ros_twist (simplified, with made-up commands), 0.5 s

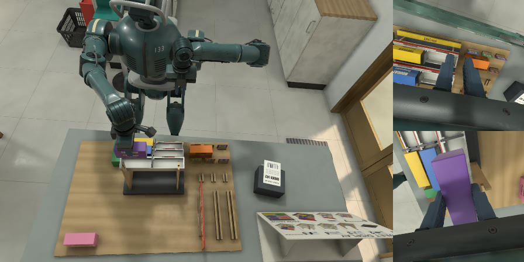R 566 19 303, -1 0 -100, 100 9 -1, 38. L 300 169 321, 0 -1 -100, -8 100 -1, 16. Base. Camera 982 207 1086, -54 4 -84, -6 99 9

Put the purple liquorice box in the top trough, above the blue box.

right_twist: {linear: {x: -0.001, y: 0.012, z: -0.104}, angular: {x: -0.01, y: 0.00, z: 0.00}}
right_gripper: {position: 0.000}
left_twist: {linear: {x: 0.000, y: 0.000, z: 0.000}, angular: {x: 0.00, y: 0.00, z: 0.00}}
left_gripper: {position: 0.016}
cmd_vel: {linear: {x: 0.000, y: 0.000}, angular: {z: 0.000}}
